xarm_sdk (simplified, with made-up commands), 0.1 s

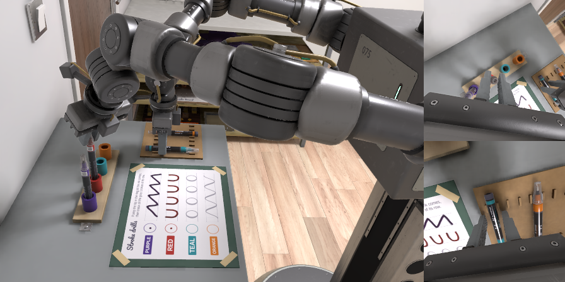R 560 -174 905, 0 0 -100, -7 -100 0, 30. L 715 -21 1037, 33 -37 -87, -75 -66 0, 14. Base. Camera 573 623 1481, -15 -81 -57, -99 12 9
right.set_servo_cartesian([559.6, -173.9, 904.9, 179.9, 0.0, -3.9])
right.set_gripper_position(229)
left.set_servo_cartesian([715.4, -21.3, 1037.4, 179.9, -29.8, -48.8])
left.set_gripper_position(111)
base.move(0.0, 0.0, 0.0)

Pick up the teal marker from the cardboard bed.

right.set_servo_cartesian([559.7, -174.2, 898.9, 179.8, 0.0, -3.4])
right.set_gripper_position(0)
left.set_servo_cartesian([715.2, -21.6, 1023.3, 180.0, -29.9, -48.9])
left.set_gripper_position(3)
base.move(0.1, 0.0, 0.0)
